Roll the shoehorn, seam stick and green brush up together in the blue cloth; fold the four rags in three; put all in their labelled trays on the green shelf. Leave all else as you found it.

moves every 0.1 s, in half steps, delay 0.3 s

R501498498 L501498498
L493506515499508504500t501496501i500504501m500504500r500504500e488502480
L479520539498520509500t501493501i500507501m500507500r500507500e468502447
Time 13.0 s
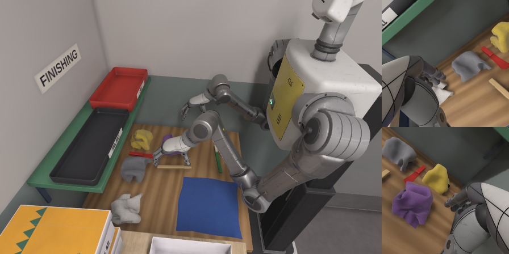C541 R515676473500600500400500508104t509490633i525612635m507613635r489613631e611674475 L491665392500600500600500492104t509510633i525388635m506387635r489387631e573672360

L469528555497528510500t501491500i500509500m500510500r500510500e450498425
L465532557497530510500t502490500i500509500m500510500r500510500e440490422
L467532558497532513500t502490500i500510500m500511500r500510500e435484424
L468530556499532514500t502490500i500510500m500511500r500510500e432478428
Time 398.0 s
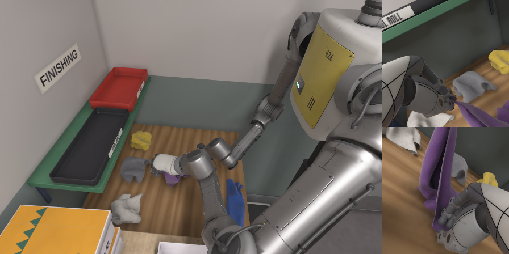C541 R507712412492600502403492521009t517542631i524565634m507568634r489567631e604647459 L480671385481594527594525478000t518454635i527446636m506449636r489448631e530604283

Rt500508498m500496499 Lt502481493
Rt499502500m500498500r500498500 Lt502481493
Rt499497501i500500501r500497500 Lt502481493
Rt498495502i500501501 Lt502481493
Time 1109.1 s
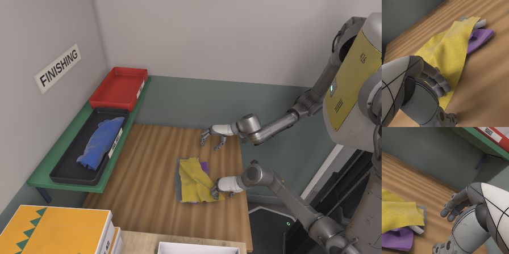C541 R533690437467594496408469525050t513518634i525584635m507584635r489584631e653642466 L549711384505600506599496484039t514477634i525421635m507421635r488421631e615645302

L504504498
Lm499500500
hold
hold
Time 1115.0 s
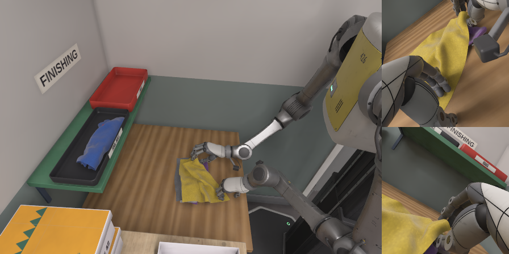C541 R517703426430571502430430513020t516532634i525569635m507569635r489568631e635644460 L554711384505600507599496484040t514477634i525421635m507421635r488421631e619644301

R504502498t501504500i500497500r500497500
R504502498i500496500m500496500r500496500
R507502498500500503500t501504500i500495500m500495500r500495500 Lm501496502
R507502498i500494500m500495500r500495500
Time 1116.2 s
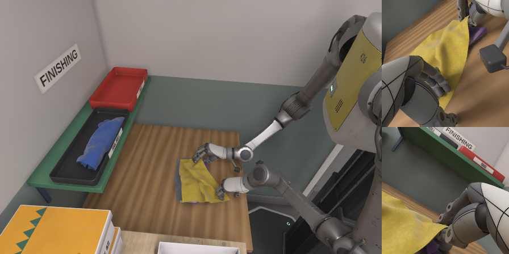C541 R518705426428569503432428513000t517540635i526555636m507555636r489552631e634644460 L554711384505600507599496484040t514477634i525421635m507421635r488421631e619644301

Rt502517494
R504490501499500494500t502517494i498490496m500496498
R509482502499500489500t502517494
R510476503499500489500t502517494e542506492
R510474503499500489500t502517494e542506485 Lm500496502
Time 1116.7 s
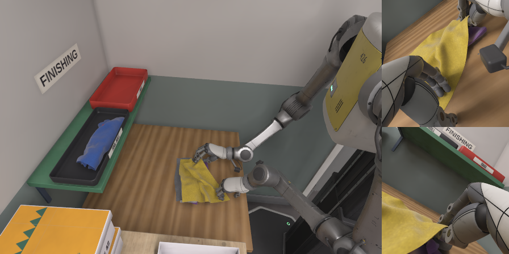C541 R518705426428569503432428513000t517541635i524554636m506553635r489551631e635644460 L554711384505600507599496484040t514477634i525421635m507421635r488421631e619644301

R510476503500500487500t502517494
R510476503500500487500t502517494
R510476503499500489500t502516494
R510478503499500489500t502516494
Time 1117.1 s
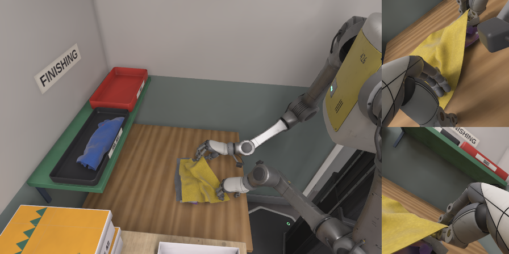C541 R521700427435576502425435513000t517541635i525554636m506553635r489551631e642645459 L554711384505600507599496484040t514477634i525421635m507421635r488421631e619644301

R507484501t502516494
Rt502516494
Rt502516494
Rt502516494
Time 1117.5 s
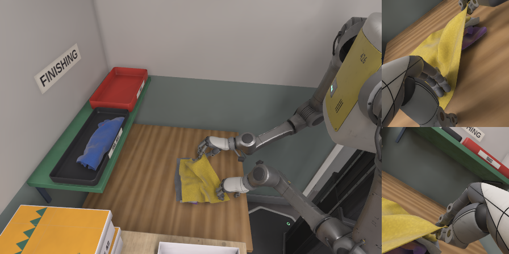C541 R523696427442582501419443514000t517542635i525554636m506553635r489551631e650646452 L554711384505600507599496484039t514477634i525421635m506421635r488421631e619644301

Rt502516494
Rt502516494
Rt502516494
Rt502516494 Lm500496501
Rt502516494
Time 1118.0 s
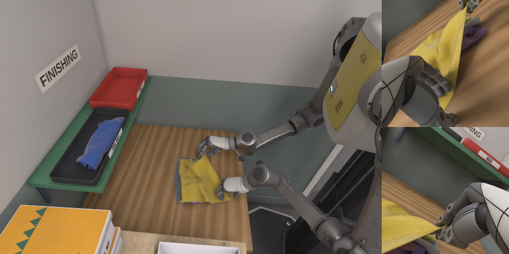C541 R523696427442582501419442514000t517542635i525554636m506553635r489551631e651646450 L554711384505600507599496484039t514477634i525421635m506421635r488421631e619644301

Rt502516494
Rt502516495
Rt502516495
Rt502516494
Rt502516494
Rt502516494
Rt502516494
Rt502516494
Rt502516494
Rt502516495
Rt502516495
Rt502516494
Rt502516494
Rt502516494
Rt502516495
Rt502516495
Rt502516494 Lm500497502
Rt502516494
Rt502516494 Li500501501
Rt502516495
Rt502516495 Li499500500
Rt502516494 Li500500499m500496501
Rt502515494
Rt502515494
Rt502515495
Rt502515495
Rt502515495
Rt502515495
Rt502515495
Rt502515495
Rt501515495
Rt501515495
Rt501515495
Rt501515495
Rt501515495
Rt501515495
Rt501514495
Rt501514495
Rt501514495
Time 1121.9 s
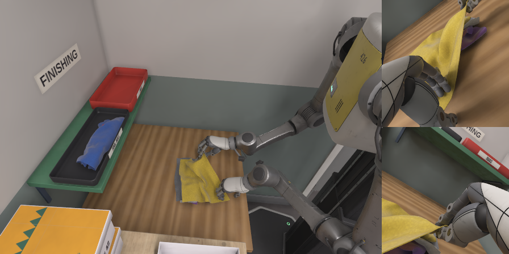C541 R523696427442581501419442514000t517544635i526555636m506553635r489551631e651646450 L554711384505600507599496484039t514477634i525422635m506421635r488421631e619644301

Rt501514495
R512500504500500497500t501514495
R528502509498502496500t501514495 Li500499501
R540502514496504492500t501514495
R544504515496504492500t501514495
R543504513496504492500t501514495
R543506513498504493500t501514495
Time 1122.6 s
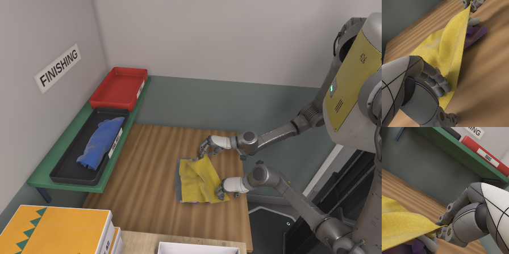C541 R526696429444583501418444515000t517544634i526555636m506553635r489551631e654646450 L554711384505600507599496484040t514477634i525421636m507421635r488421631e619644301

R541506512498506493500t501514495 Li500501499
R540508511499506492500t501514495
R540510511499504492500t501514495
R539510508498502493500t501514495
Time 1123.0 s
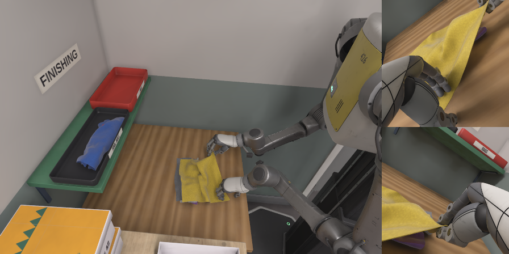C541 R536698432449586500416450519000t517544634i526555636m506553635r489551631e662645447 L554711384505600507599496484040t514477634i525421636m507421635r488421631e619644301

R539512508498502493500t501514495
R538512507498502493500t501514495
R538516507499502492500t501514495
R538516507499504492500t501514495 L504504498
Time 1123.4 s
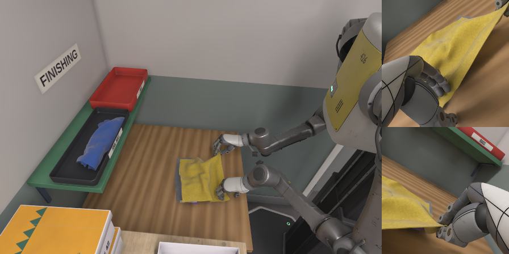C541 R544700434454589500413455522000t517544634i526555636m506553635r489551631e669644446 L554711384505600507599496484039t514477634i525422635m507421635r488421631e619644301

R535514504498504493500t501514495
R533514503498502493500t501514495 L507504498m499498501
R529512502499500494500t501514495e517492511 L510504497
R526510503501500496500t501514495e515494507 L512504497
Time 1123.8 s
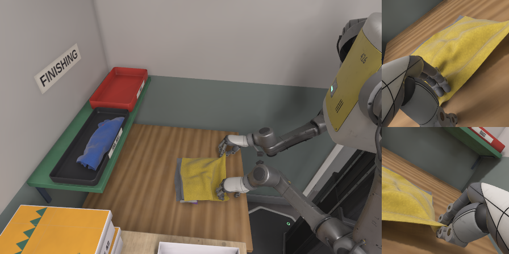C541 R551703435458591500412459524000t517544634i526555636m506553635r489551631e675642447 L554711384505600507599496484040t514477634i525422635m507421635r488421631e619644301

R524510501t501514495e517494501 L514504496m500500501
R524510499500500497500t501514495 L517504495500500497500
R523508500500500497500t501514495 L517504495m500501501
R520508500500500497500t501514495 L517504495
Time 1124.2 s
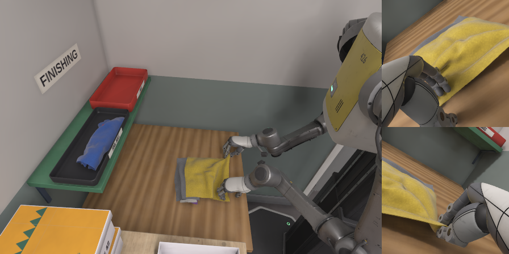C541 R558706436462593500410463525000t517544634i526555636m506553635r489551631e679641448 L556711384505600507599496483040t514477634i525422635m506419636r488421631e620644301

R518508499500500497500t501514495 L519504495m500502501
R517508498500500497500t501514495 L519504495m500502500
R511504499t501514495 L515504497
Rt501514495
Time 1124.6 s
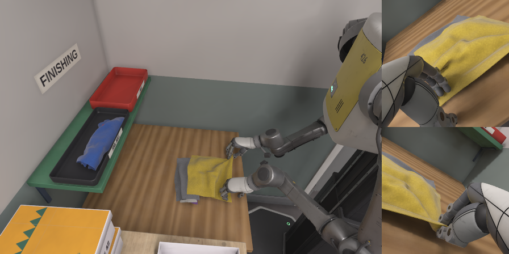C541 R562708436464593500410465525000t517544634i526555636m506553635r489551631e682640447 L559711384506600507598496483040t514477634i525422635m506420636r488421631e622644300

Rt501514495 L504504498
Rt501514495 L502504497
Rt501514495
Rt501514495
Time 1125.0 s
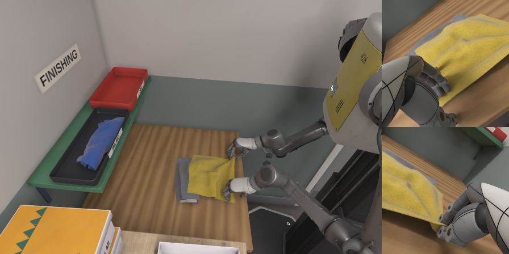C541 R564709436465594500409466525000t517544634i526555636m506553635r489551631e683639447 L561711384506600507598496483039t514477634i525422635m507421636r488421631e624643300

Rt501514495
Rt501509496i498493497m500498498r500502500
Rt500502499i499500499m500504500r500507500
Rt499496500i499508501m500507500r500509500
Rt499495500i499505499m500507500r500508500
Ri499504499
Ri500501499
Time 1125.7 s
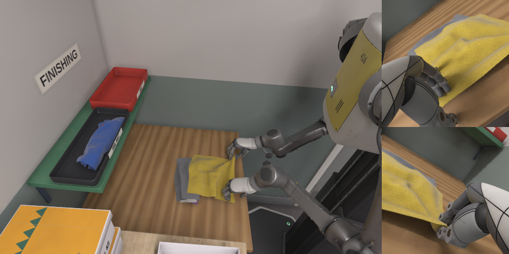C541 R564709436465594500409466525000t517544634i526556636m506555635r489554631e683639447 L561711384506600507598496483039t514477634i525422635m507422635r488421631e624643300

hold
Rt500498500i500502500m500502500r500502500
hold
Rt500498500i500502500m500503500r500503500
R501498498t499497500i500503500m500503500r500503500 Lm500499500
hold
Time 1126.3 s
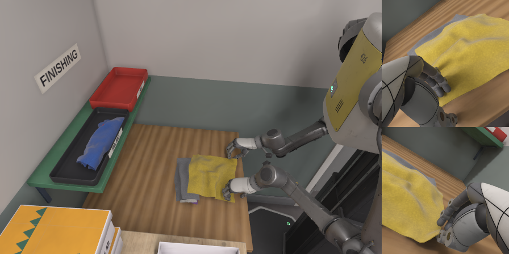C541 R564709436465594499409466525007t517539634i525562635m506562635r489562631e683639447 L561711384506600507598496483039t514477634i525422635m507422635r488421631e624643300

Rt499496500i500504500m500504500r500504500
R500496500
hold
Rt500498500i500502500m500502500r500502500 Lm499500501
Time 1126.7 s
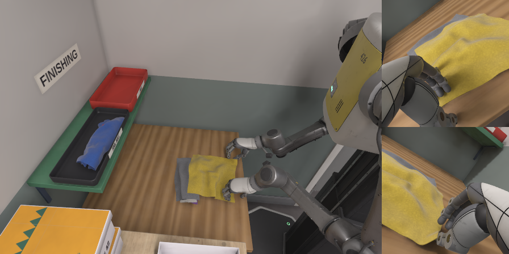C541 R564709436465594499409466525014t516536634i525566635m506566635r489566631e683639447 L561711384506600507598495483039t514477634i525422635m507421635r488421631e624643300

R503498502r500502500
R508498509t500498500i500502500m500502500r500502500
R512498514t500497500i500502500m500502500r500502500 Lm500499501
R515496517i500502500m500502500r500502500
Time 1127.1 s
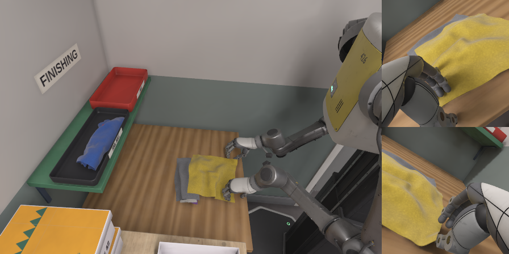C541 R564708436465594499409466525021t516532634i525569635m506569635r489570631e683639447 L561711384506600507598495483039t514477634i525422635m506421635r488421631e624643300

R515496517t499497500i500503500m500503500r500503500 L502498497
R509494515 L501490498
R503486510500502497500t499497500i500503500m500503500r500503500 L498482499
R499480504501504493500 L498476499
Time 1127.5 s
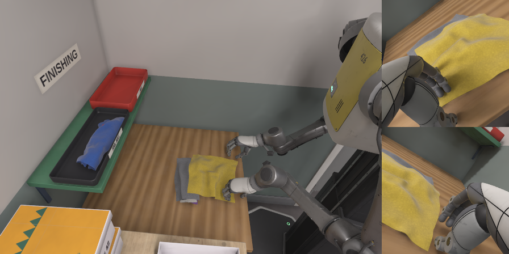C541 R567708439465594499409466525026t515529634i525572635m506572635r489572631e685638449 L561711384506600507598495483039t514477634i525422635m506422635r488421631e624643300

R494474501501506488500t499497500i500503500m500503500r500503500 L497476498
R493472499501506488500 L496480499t500501500i500499501r500499500e494500495
R493474499501506488500t499497500i500503500m500503500r500503500 L494486501502500501500
R491480498501506488500 L492492501502502504500i500499500m500499499
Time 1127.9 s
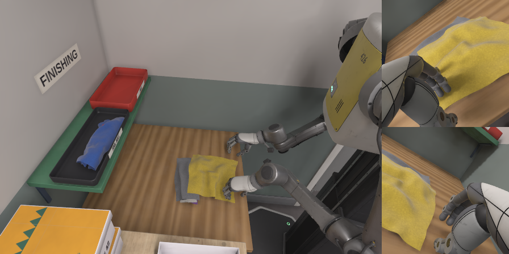C541 R567705441468595500409469527033t515526634i525575635m506575635r489576631e686637453 L561707383506600507598495483039t514477634i525422635m506421636r488421631e625643300

R487488497500502490500t499497500i500503500m500503500r500503500 L489496501503502505500t500501500i500499500r500499500
R484494495497500490500 L485496503503502505500
R482498491499498489500t499497500i500503500m500503500r500503500 L479496504505502504500t500502500i500498500m500499500r500498500
R476500486499498489500t500498500m500501500r500501500 L475496506506504505500t500501500i500499500r500499500
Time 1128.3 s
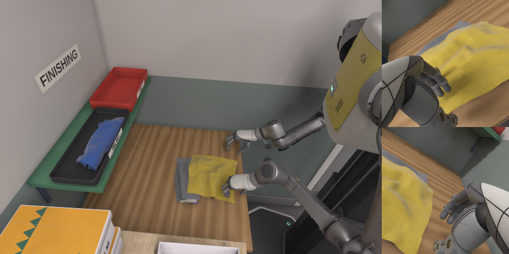C541 R565700441475597502408476530039t514523634i525578635m506578635r489579631e683637457 L559705384505600507598497483041t514478634i525421636m506420635r488420631e624643299

R468502482499500492500t499497500i500503500m500503500r500503500 L471496508t500502500i500498500m500498501r500498500
R465502477499500492500t500498500i500501500m500502500r500502500 L465498508503502505500i500499500r500499500
R460504473497498490500t499497500i500503500m500504500r500504500 L464498510505502507500t500502500i500498500m500498500r500498500
R457508471497498490500t500499500i500501500m500501500r500501500e437516499 L463498511505502507500t500501500i500500499m500500499r501500500e468504502
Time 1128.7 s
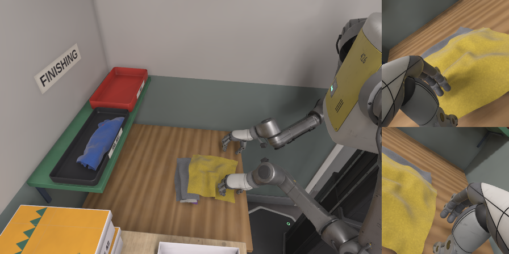C541 R561701439483599500406483530045t514520634i525581635m506581635r489582631e676639460 L555704385502599511598501480044t514479634i525419636m506419635r488418631e621643298

R454512471499498489500t499496500i500504500m500503500r500503500 L459498511505502504500t500502500i500499500m500499500r500499500
R454512471499500492500 L459498511505502504500i500499500r500499500
R471508479499500494500t500498500 L475498506
Lm500499500
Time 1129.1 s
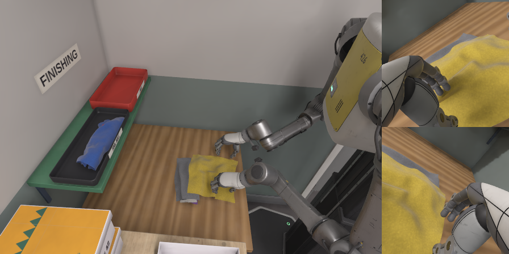C541 R554702435489599499405489529050t513518634i525584635m506584635r488585631e665642459 L548704387498599513598504480047t513481634i525418636m506418635r489417631e616644299

L503496500
hold
hold
hold
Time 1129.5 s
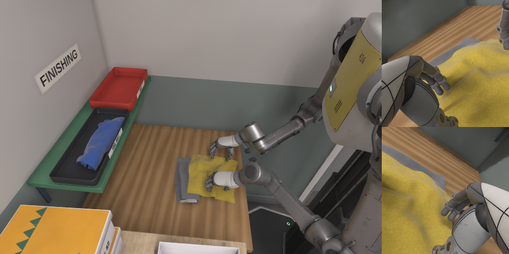C541 R548704431493600498405494529055t513515634i525587635m506586635r488587631e656644457 L542704389497599515598506479049t513482634i525417636m506416636r489416631e611645300

hold
R500500500
hold
hold
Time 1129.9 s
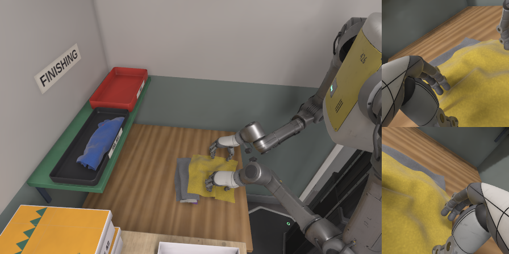C541 R548704431493600498405494529055t513515634i525587635m506586635r488587631e656644457 L542704389497599515598506479049t513482634i525417636m506416636r489416631e611645300

hold
R503506500i500499500 L501508498
R503516500t500501500r500499500 L500516500
R506520499m500499500 L499520502
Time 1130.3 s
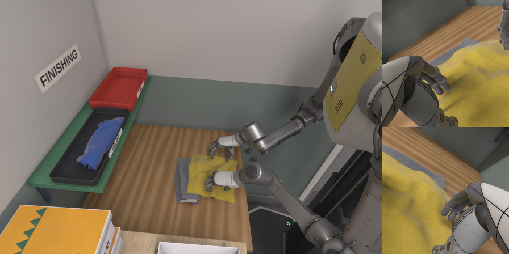C541 R548704431493600498405494529055t513515634i525587635m506586635r488587631e656644457 L542704389497599515598506479049t513482634i525417636m506416636r489416631e611645300

R506520499i500499500 L499520502
R504518498t500504500i500498500 L500518500
R504520498t500501500i500499500m500499500r500499500 L500518500
R504520498t500504500i500498500 L500518500
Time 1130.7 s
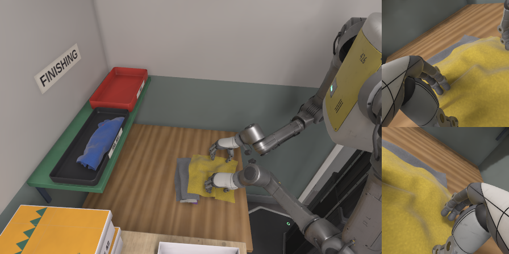C541 R548707431493600498404494529054t513516634i525586635m506586635r488586631e656645456 L541707389497599515598506479049t513482634i525417636m506416636r489416631e611645301

R504518501t500499500i500500501 L500518500
R504510501i500500501 L500510500
Ri500501500
R502510501i500500499
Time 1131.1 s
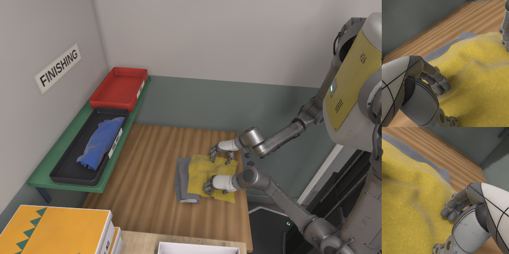C541 R549711431493600498404494529050t513518634i525584635m506585635r488585631e657645455 L541711389497599515597506479050t513482634i525417636m506416636r489416631e611645302

Rt499497500
Rt500500501i500498500m500499500r500498500 Lt500498500i500502500m500502500r500502500
R502510501500500503500i500499500m500499500r500496500 L500510500500500503500t500495500i500503500r500505500
R502510501502500504500t500506500i500496500m500498500r500495500 Lt501487498i499507499m500504499r500506500
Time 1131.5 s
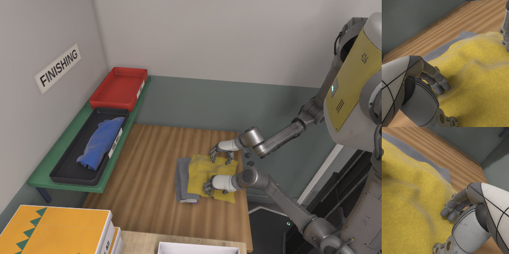C541 R549711431494600498404495529050t513519634i525585635m506585635r488585631e656645455 L541711389498599515598506479050t513482634i525417636m506416636r489416631e611645302

Rt500501500i500498500m500498500r500498500 L500510500501500506500t502478496i499511498m500506498r500505500
R502512501502500504500t501504500i500495500m500495500r500496500 L498510499t502478496i499511498m500507499r500504500
Ri500495500r500496500 Lt501485497i500509498m500506499r500504500
Ri500495500m500495500r500495500 Lt499492498i500507499m500506499r500505500
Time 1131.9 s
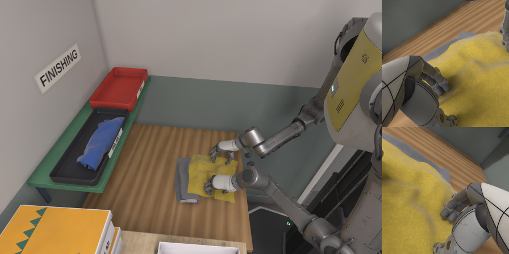C541 R549711430493600498404494529047t514520634i525582635m506583635r489581631e656645455 L541712389497599515597506478039t514476633i524422635m506419635r489421631e610645302

R500512503501502506500i500495500m500496500r500496500 Lt499494498i500506499m500507499r500506500
Rt501505500i500496500m500496500r500496500 L501502498502500501500t499495499i500505500m500506500r500506500
R502512501502500507500t500499500i500496500m500496500r500496500 L501502498500500503500t499496499i500504499m500505500r500505500
Ri500496500m500496500r500496500 Lt499496500i499504500m500504500r500505500
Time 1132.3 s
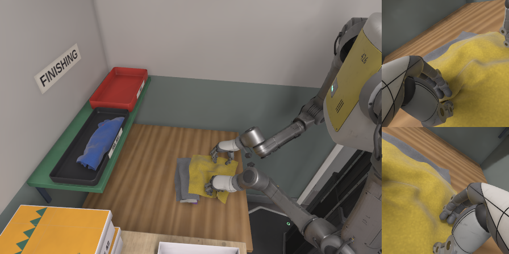C541 R549711430493600498404493529041t514520634i525576635m506578635r489576631e657645455 L541712389495599515597508478010t518457629i524434633m506427633r489426631e611645303

Rm500496500r500497500 L501504498502500501500t499496499i499504499m500504499r500504500
R500512503502502504500i500496500m500496500r500496500 L501504498502500501500t499495499i499505499r500504500
R502512501502502507500t500500501m500496500 L502504497500498503500t499495499i500506499m500504500r500503500
R502512501t500504501i500499500m501500500r500496500 Lt499495499r500503500
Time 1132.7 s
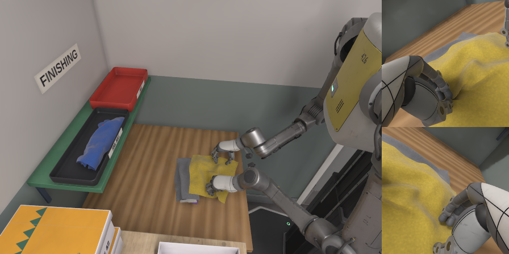C541 R549711430491600499404491528036t514519633i525571635m506573635r489571631e658645454 L541712390493599515597510478001t518453629i524437633m506433633r489433631e612645303

Rt501511499i499496498m500499499r500496500 Lt499494498i500507498m500504499r500503500
R502514501501500506500t500503500i500497500m500497500r500498500 L500504497502500501500t500492498i499507498m500505499r500503500
Rt501505501 Lt500493498
Rt501506501m500496501 Lt499493498m500505499r500502500
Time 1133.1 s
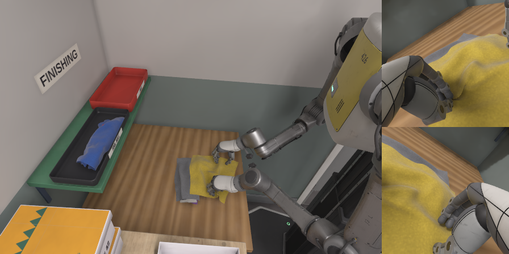C541 R549711430489599499405490529033t514520634i525568635m507570635r489567632e658645454 L541712389491598516597512479000t518452630i524438634m506435634r489436631e613645303

Rt501509501 Lt499497499i500503499r500503500
Rm500499500 L498504499498500499500t499501501i500501500m500503500
Rt500508499i499494499m500497499r500496500 Lt498503501i500500501m500502500
Rt501514496i499489497m500494498r500493500 Lt498504502i500500501
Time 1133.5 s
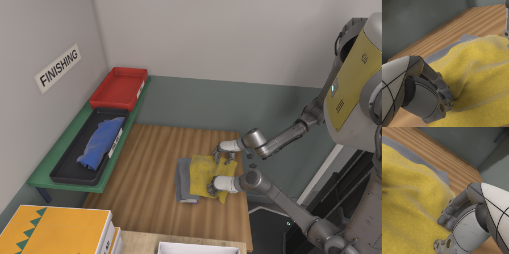C541 R549711430488599499405489528023t515526634i525565635m507565635r489565632e659645454 L541712389491598517597513479000t519451630i524441633m506436634r489439631e613645303

Rt502519494i498486496m500492498r500492500 Lt499505502r500502500
Rt501515495m500494498 Li500499500m500501501
Rt500509497i499494498m500496499r500496500 Lt499504501
R502504501502500501500t499505499i500496499r500497500 Lt499504502
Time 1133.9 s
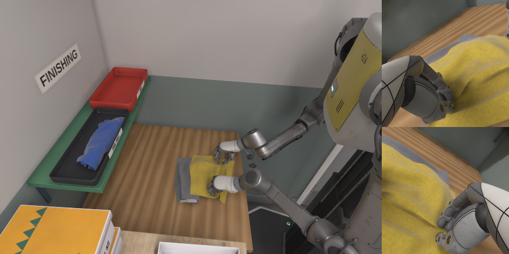C541 R549712430488599499405488529003t517540631i524557633m507561634r489560632e659645453 L541712389491598516597513479000t518455632i524441635m506438634r489441631e613645303

Rt499502500i500498500m499497500 Lt499504502
Rt499499501r500498500 Li501499501
R502504501t499497501i500499500m500498500r500498500 Lr500501500
Rt499496502i500500501m500499501r500498500
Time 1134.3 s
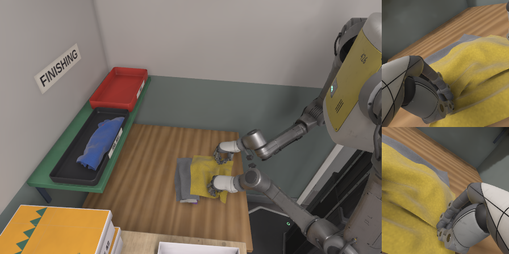C541 R549712431486599500405487528000t518544631i524554633m507558633r489555632e659645453 L541712389491598516597513479000t518456633i524440635m506438635r489442631e613645303

Rt498495502 Li500501500r500502500
Rt499494502m500500501 Lm500501500
Rt499495502m500499501r500499500 Lt499504501
Rt499501500i500496499m500498500 Lt500498500i499504499m500502500
Rt500509497i499492497m500496498 Lt500491497i499508497m500504499
Rt501515495i498489496m500494498 Lt501484493i498511495m500507497
Rt501514495i498491496m500494498 Lt501484493
